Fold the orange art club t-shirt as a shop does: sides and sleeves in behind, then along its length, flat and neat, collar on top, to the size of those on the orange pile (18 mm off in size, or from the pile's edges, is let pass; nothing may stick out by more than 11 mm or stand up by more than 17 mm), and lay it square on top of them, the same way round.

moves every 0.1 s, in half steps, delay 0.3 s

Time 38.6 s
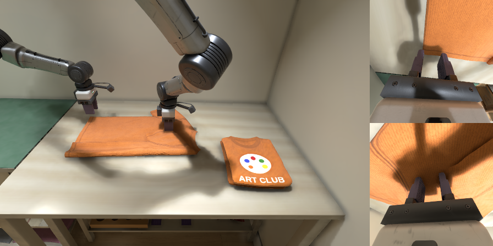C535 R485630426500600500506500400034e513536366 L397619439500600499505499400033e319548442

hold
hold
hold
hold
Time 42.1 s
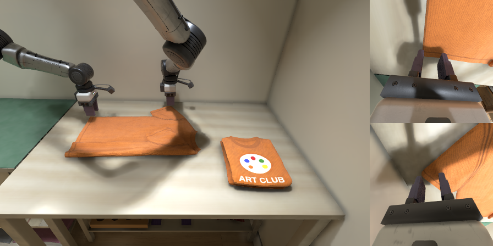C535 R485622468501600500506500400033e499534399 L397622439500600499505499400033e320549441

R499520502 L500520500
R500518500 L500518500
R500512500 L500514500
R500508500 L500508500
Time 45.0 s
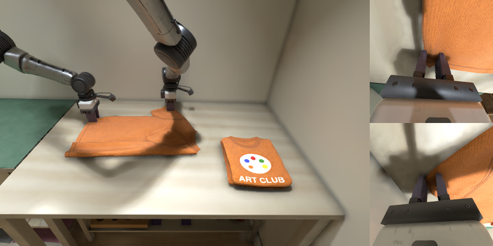C535 R484630468499600500506500400022e494537401 L397630438500600500506500400022e322551439

R499506490 L500504492
R499506490499500498496 L500506492500500500497
R501506489 L499506490
R500506492498500501497 L499504490500500500497
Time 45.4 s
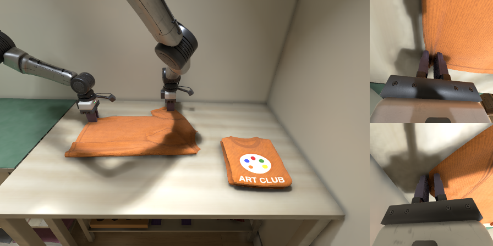C535 R485630467499600501506501400015e494537400 L397630437500600500506500400014e322551438

R501506489 L499506490
R501508489500500500497 L498506492500500500497
R501508489 L497504490
R500506492 L498506492
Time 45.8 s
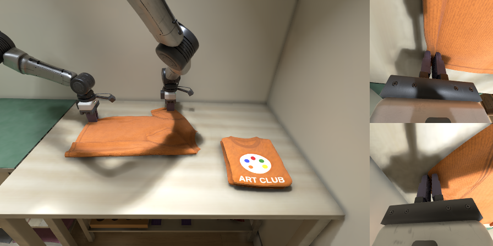C535 R485630466500600500507500400007e495537400 L397630436500600501506501400007e322551438

hold
hold
R500506494498500501490
L499504496
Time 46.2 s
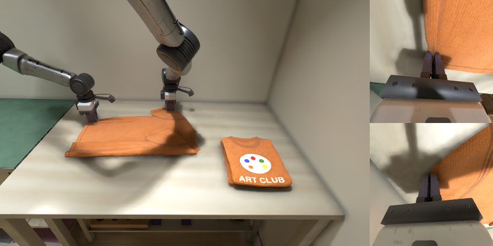C535 R485630465500600501507501400003e496537399 L397630436500600501506501400005e322551437

hold
L499506496
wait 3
R500500494500502500500 L499504496
R500492492502502499500 L499502496
R500486494 L499500496502500501500
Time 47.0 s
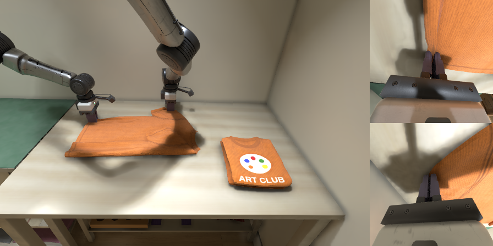C535 R485630465500600500507500400003e496537399 L397630436500600501506501400005e322551437

R499482496504500499500 L499498496
R501480496 L499496498504498501500
R500478494504500501500 L499494498504498501500
R500478494504500501500 L499494498506500500500
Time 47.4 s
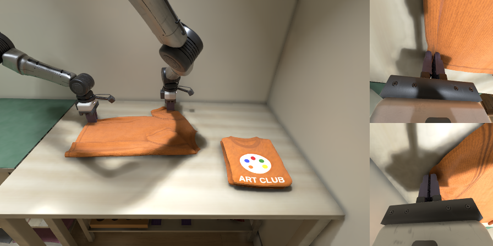C535 R485627464500600502506502400003e499537396 L397630435500600502506502400005e322551437

R501478489504500501500 L501494498
R500476485506500500500 L501494496504500501500
R501476483506500500500 L501494496506500500500
R501476481504500501500 L500492494506500500500
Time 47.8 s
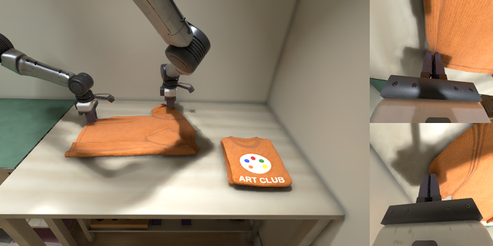C535 R485623463500600505506505400003e502536393 L397628435499600505506505400005e322551436

R500474477506500500500 L498492494506500500500
R501474475506500500500 L500492492506500500500
R504476470507500502500 L501492489506500500500
R503476466507500502500 L502492491508500500500
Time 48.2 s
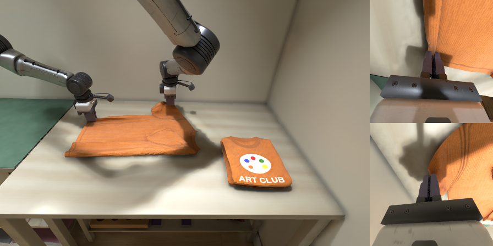C535 R485616458500599510506510401003e510534384 L397626433499600510506510401005e321551435

R502478464506500500500 L502494491508500500500
R502478462506500500500 L501494489506500500500
R503480460506500500500 L501492487507500502500
R504482455508500500500 L500494485507500502500
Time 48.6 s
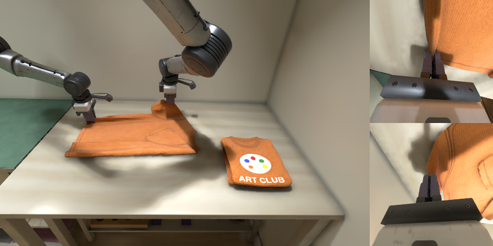C535 R485611451499599515506515401003e515532375 L397625431499599515507515401005e321552433

R503484453509500502500 L500494485508500500500
R503488451507500502500 L501494487508500500500
R502490449506500500500 L501496487508500500500
R502492449508500500500 L502496485508500500500
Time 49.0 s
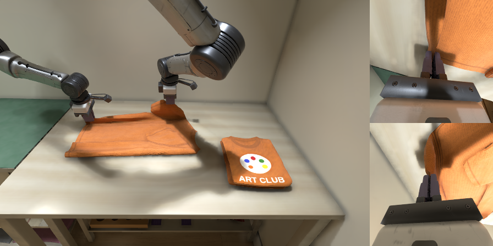C535 R486607441499598521506521402003e520529364 L397623428499598521506521402005e321552430

R504496447509500502500 L501496483507500502500
R504500447507500502500 L500498485507500502500
R504502449506500500500 L501500487508500500500
R501504452508500500500 L501500487508500500500
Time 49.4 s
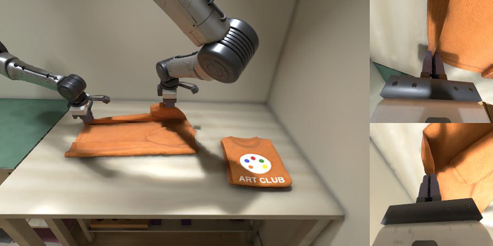C535 R487605431499597526506526404003e523527356 L398622426499597526506526404005e321553428

R503508451508500500500 L502500487508500500500
R504512455506500500500 L501500487508500500500
R502514458507500502500 L499502488507500502500
R501516460509500502500 L499504488507500502500
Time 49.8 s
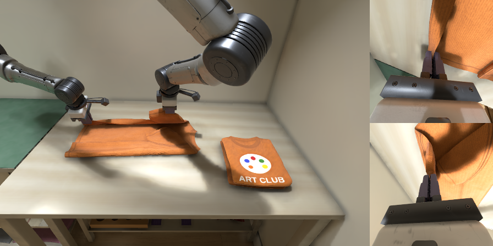C535 R487606418499595532506532405003e525523342 L398622422498595532506532405005e323554424

R504516462508500500500 L501504489506500500500
R503518466506500500500 L502504491506500500500
R502520470506500500500 L500504494506500500500
R501522473506500500500 L500504492506500500500
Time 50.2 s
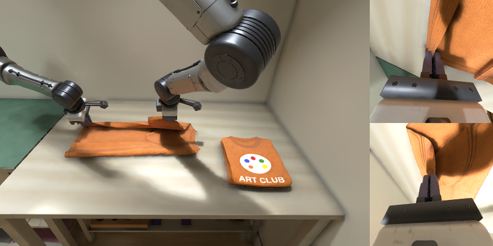C535 R488609410498593537505537407003e525521336 L398623420497593536506536407005e323554422

R502524477506500500500 L500504492506500500500
R501522481506500500500 L500506494506500500500
R501522483506500500500 L501506496506500500500
R500522485 L501506496506500500490
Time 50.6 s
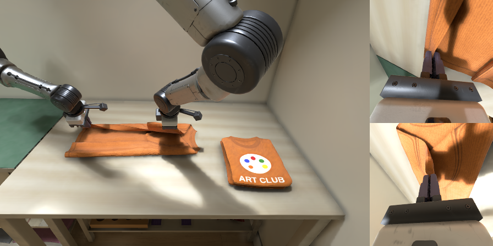C535 R488614403498591542505542409003e522521329 L398624418497591541506541409005e325555420

R501522489504500499500 L499506496504500501500
R502522491506500500500 L499506498504500501500
R500522492506500500500 L499504498504500501500
R500518494 L501504498504500501500
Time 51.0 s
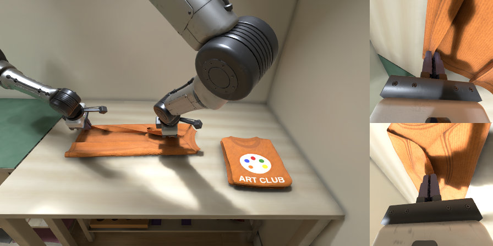C535 R488619400498589545505545411003e520523327 L398625417497589545506545411004e326555418

R501516498504500501500 L500504500504500501500
R501518498 L501504502504500499500
R499516496502500499500 L500504500504500499500
R498508501502502499500
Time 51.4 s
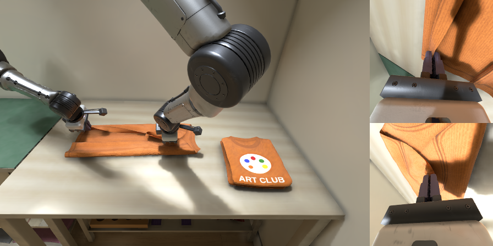C535 R489623399497587548505549413003e517525325 L398626417497588548506548413004e327556417

hold
R500500500 L500500500
hold
hold
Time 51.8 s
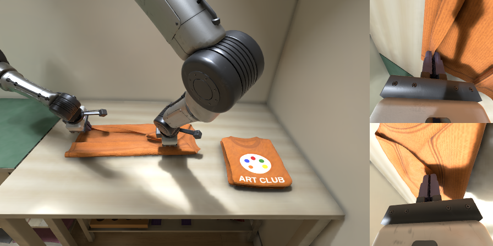C535 R488625399498587550505550413003e515527325 L398627417497587549506549413004e327556417

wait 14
R500500500500500500510 L500500500500500500510
R500500500500500500507 L500500500500500500505
R500498500
hold
hold
hold
R500500500500500500497
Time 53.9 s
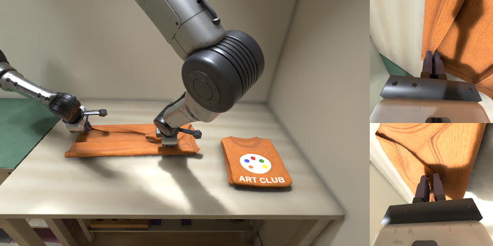C535 R488625399498587550505550413011e515526325 L398627417497587549506549413008e327556417

hold
R500500500500500500505
hold
hold
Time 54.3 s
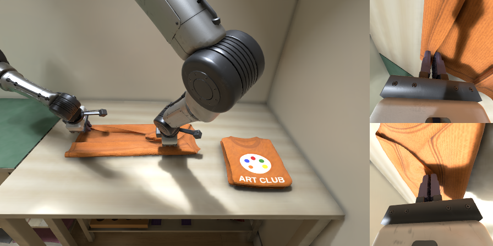C535 R488625399498587550505550413004e515526325 L398627417497587549506549413008e327556417

hold
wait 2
R500500500500500500509 L500498500500500500508
R500498500
R500496500500500500509 L500496500500500500517
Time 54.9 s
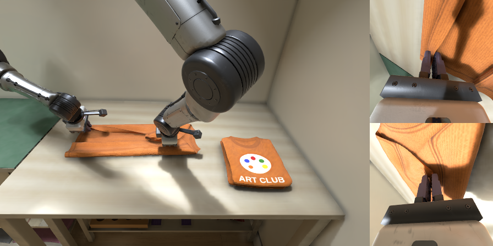C535 R488625399498587550505550413008e515526325 L398627417497587549506549413008e327556417

L499496498
R502498499500500500508 L499496498500500500515
R499498498
R500498500
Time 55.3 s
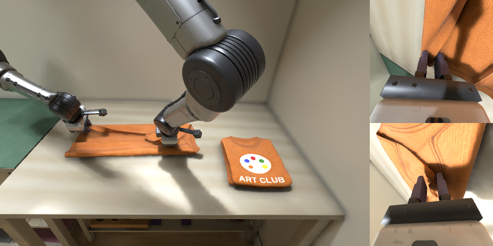C535 R488624399497587550505550413025e516526325 L398626417497587549506549413025e327556417

R500498500
hold
hold
hold
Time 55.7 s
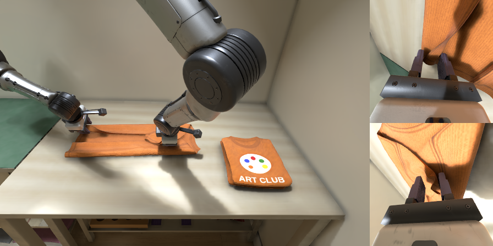C535 R488624399497587550505550413033e516526324 L398626416497587549506549413034e327556417

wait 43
R499500498
R501502496496500499500 L501500496496500501500
R500502494492498500500 L500500492492500500500
R502502491487498499500 L501500489485500498500
R501502487481500499500 L500502485481502499500
R499502484477500498500 L501502483477502498500
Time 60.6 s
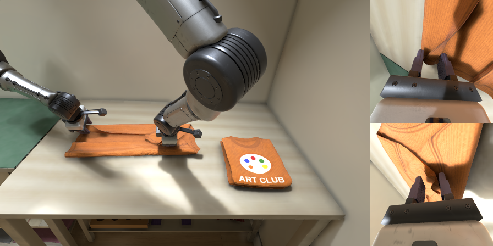C535 R488624398498588548505548412033e517525325 L398626416497588548506548412034e327556417

R501502481473500499500 L503504480475500499500e493498512
R503502480472500498500 L503504480473500499500
R503502480472500498500 L503502480472500498500
R498502480473500499500 L500502479472500498500
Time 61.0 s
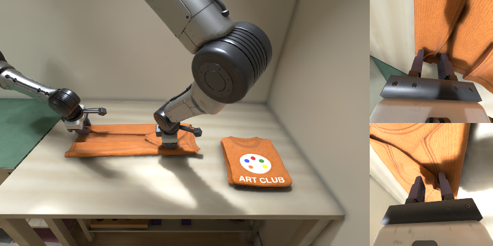C535 R488625395498594534506534406033e521523330 L398626412498594533506533406034e325555418

R499502482473498499500 L500502479475500499500
R502502485477498498500 L501500483479500498500
R502502487481500499500 L502500487481500499500
R499502490487500499500 L499502490487500499500
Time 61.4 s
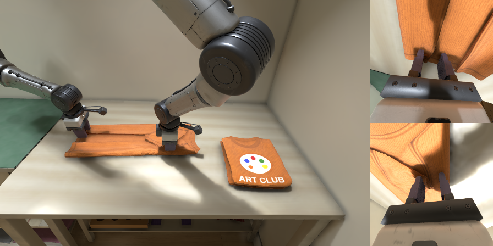C535 R489625390499599513506513401033e523523336 L399627408499599513506513401034e324555420

R499500496494500500500 L501500496494500500500
R499500498 L499500496496500499500
R500500500498500501500
hold
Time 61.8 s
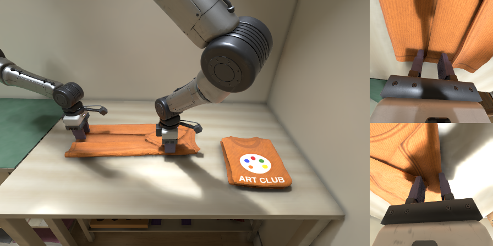C535 R489625388500600501506501400033e523524338 L399627405500600502506501400034e323554421

R500500500
R500502500
R500510500
R500514500
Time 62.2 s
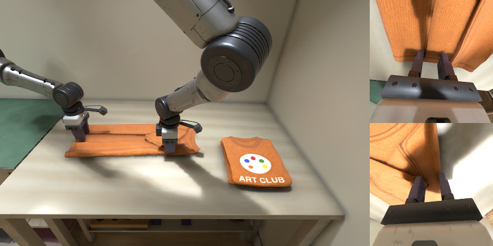C535 R489625388499600500506500400033e523524338 L399627405500600500506500400034e323554421

R500516500
R500514500 L500498500
L500490500
R500498500 L499482498
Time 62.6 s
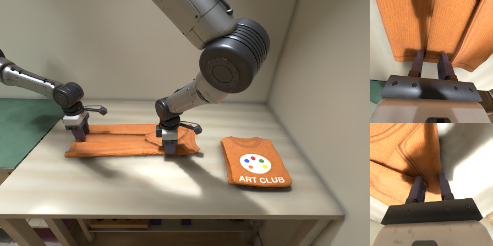C535 R489627388499600500506500400033e522525339 L399627405500600500506500400034e323554421

R498486501 L501474496
R496474501 L501472496
R495462504 L501476496
R493458504 L501484496
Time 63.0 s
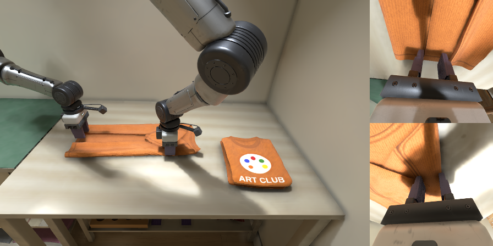C535 R489629388499600500506500400033e522525339 L399625405500600500506500400034e322554421

R491466505 L501492496501498502500
R489476505 L500498494501494502500
R485488506500498500500 L500500492500492500500
R481498507500496500500 L499500490500490500500
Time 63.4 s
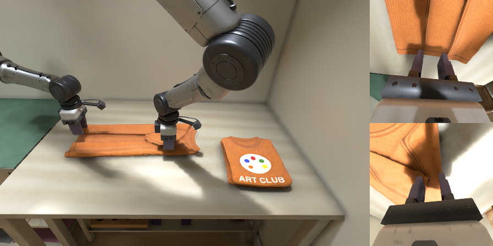C535 R487620388499600500506500400033e525521337 L399619404500600500506500400034e321554420

R476502509500492500500 L501500489500484500500
R472500510500490500500 L501500489500482500500
R468500511500488500500 L501500489500480500500
R463500515500484500503 L501500487500476500500
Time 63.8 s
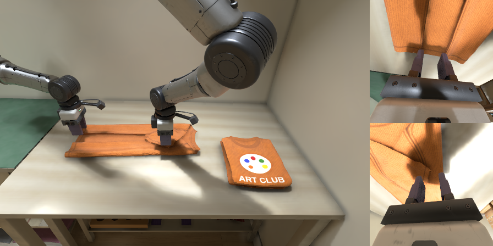C535 R484618390499600500508500400033e524522338 L399619402500600500511500401034e321554418

R459500516500480500500 L502500485500474500500
R454502515500478500500 L502500487500472500500
R451502516500476500500e484522532 L501500487500470500500e499498475
R449500519500474500500e483522534 L500500485500468500503
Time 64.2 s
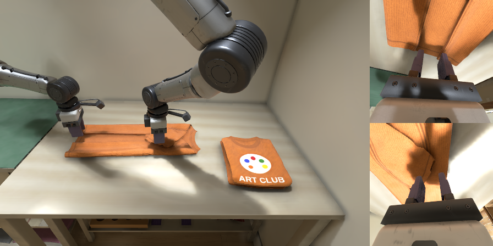C535 R477618392499600500518500402033e522526341 L399619399500600500527500404034e321554413

R445500520500474500500e481524535 L502498485500468500500
R442502516500472500500 L503498482500466500500
R441500519502470499500 L502500485500464500500
R441500521500470500500 L502500485500466500500
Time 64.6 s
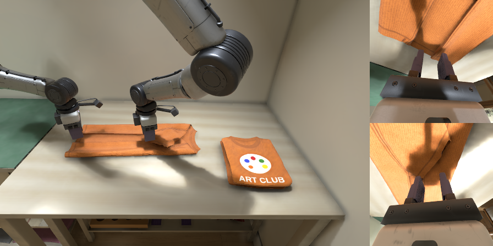C535 R467618396500600500535500406036e518531348 L400619397500600500549500413034e321554407

R440500521500468500500 L501500483500466500500
R440500521500466500500 L502500485500464500500
R437502520500466500500 L502500485500464500500
R437502520500468500500 L502500485500466500500
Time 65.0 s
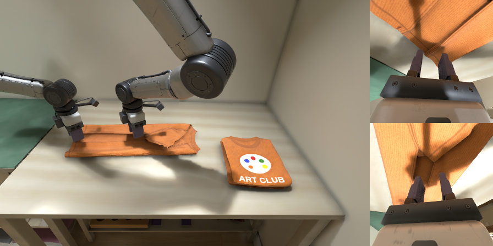C535 R454618400500600500555500417036e513537356 L400619393500600500570500428037e321553398

R438500522500468500500 L502500485500466500500
R438500522500466500503 L502500485500466500500e504492470
R440500521500466500500 L502500485500468500500
R440500521500468500500 L502500487502470499503
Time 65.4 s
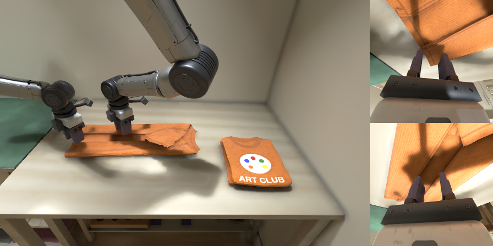C535 R438619405500600500577500436036e503543368 L401619389500600499588500453037e322551387

R442500516500468500500 L501500487500470500500
R442500516500470500500 L501498489500472500500
R447500519500472500500 L502498491500476500500
R449500519500472500500 L502500491500478500500
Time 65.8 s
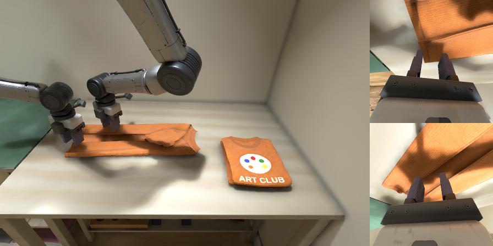C535 R427619410500600500589500455039e496545376 L401619386500600500596500473037e323549382

R452500516500472500500 L502500491500480500500
R456500513500474500500 L502500493500482500500
R459500516500478500500 L500500494500486500500
R462500513500480500500 L500500494500490500500
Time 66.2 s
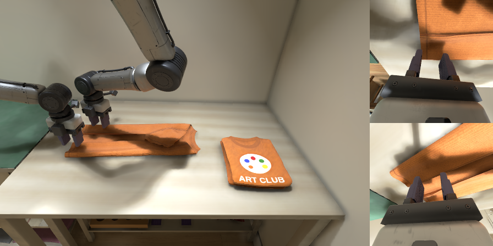C535 R415619414500600500597500476039e487547386 L401619384500600499600500492040e324547376

R467500509500482500500 L501500498500492500500
R472500510501484502500
R477500509501488502500 L500500500500498500500
R483500505500492500503
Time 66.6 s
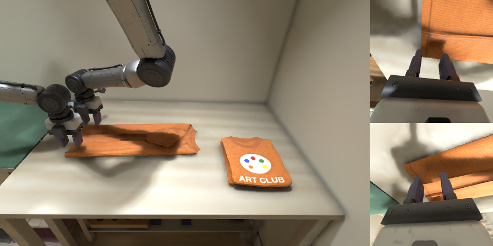C535 R404619417500600500600500496039e478547394 L401619382500600499600500504040e325546372

R488500503500494500500
R492500502500496500500
hold
R500500500
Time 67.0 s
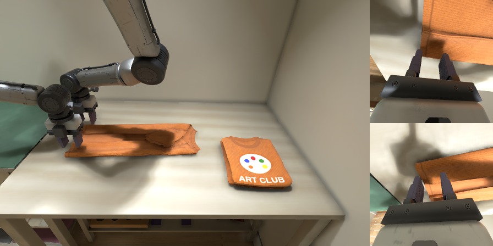C535 R400619418500600500600500504039e475547396 L402619382500600499600500506040e325545372

hold
hold
hold
hold
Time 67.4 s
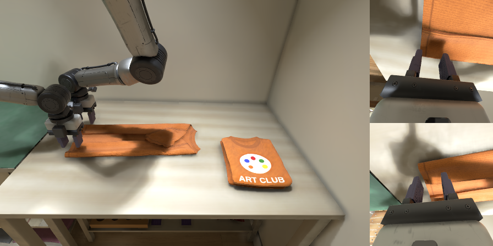C535 R399619419500600500600500506042e474547397 L402619382500600499600500506040e325545372

R500502500 L500502500
R500506500 L500506500
R500512500 L500512500
R500516500 L500516500
R500518500 L500518500e503506512
R500520500 L501520502502500499500
R501522502 L499524502
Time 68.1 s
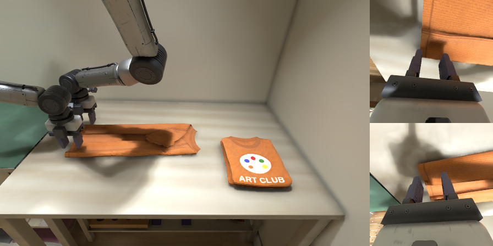C535 R399621419500600500600500505042e473547396 L401621382500600499600500506040e326546372

R500522500 L500522500
R500520500 L500520500
R500518500 L500518500
R500512500500498500497 L500512500
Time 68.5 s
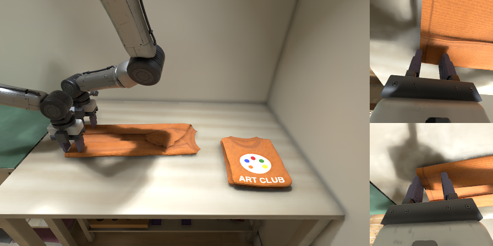C535 R400625419500600500600500505042e471548395 L401626383500600500600500506040e327547374

R500508500500498500509 L500506500
hold
hold
hold
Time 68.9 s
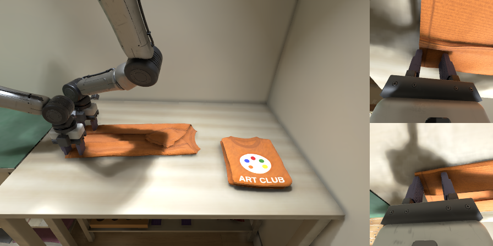C535 R399629419500600500600500506042e470548395 L401629383500600500600500506040e328548375

hold
L500502500
hold
hold
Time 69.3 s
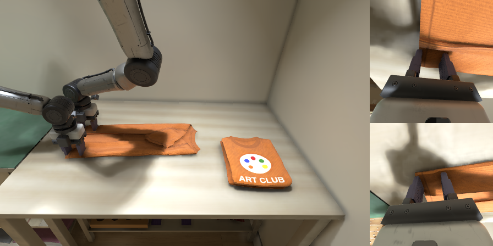C535 R399629419500600500600500506041e470548395 L401629383500600500600500506040e328548375

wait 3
R501504502 L500502500
L500504500
hold
R502502499
hold
R500504500 L500504500
hold
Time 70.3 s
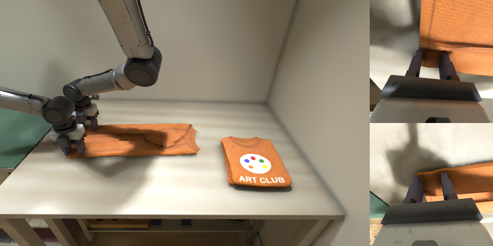C535 R399629419500600500600500506041e470548395 L401629383500600500600500506040e328548375

R502504499
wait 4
R502504499499500498496 L502504501500500500497
R504506501
R506504500500500500492 L504504501500500500504
R508504500 L506504500
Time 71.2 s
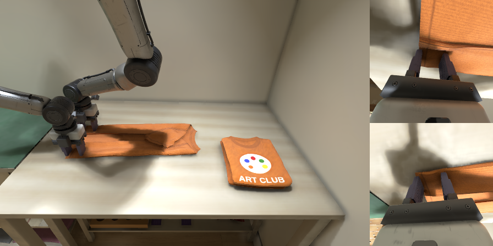C535 R399629419500600500600500506041e470549395 L401629383500600500600500506040e328548375

R509504502499500498493 L509504502499502498490
R506504500 L504504501
R506506500500500500497 L504504499500500500497
R508506500 L506504500
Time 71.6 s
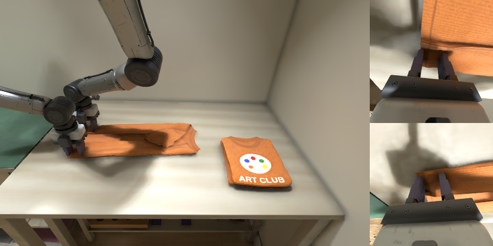C535 R400629419500600500600500506030e470548395 L402629383500600500600500506030e329548375

R508504500500502500495 L506504500502500499496
R508506500 L504504501
R506506500499500498496 L504506499500500500496
R508504500 L506506500
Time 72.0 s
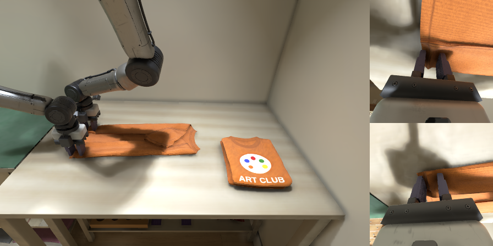C535 R401629419500600500600500506023e471548395 L403629383500600500600500505023e330548375

R508506500500500500496 L506504500500500500495
R508506500 L506504500
R508504500499500498495 L504506501500500500496
R508506500 L506504500
